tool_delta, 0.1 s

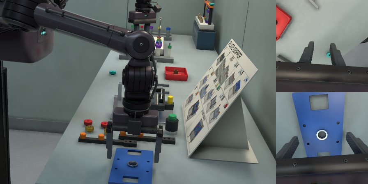R 18 489 957, 0 100 0, 100 0 -6, 110. L 34 343 1727, 0 100 0, -83 0 -56, 36. Base. Camera 525, 2 32 95, 100 -6 0

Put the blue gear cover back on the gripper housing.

R501500505500500500500 L500500500
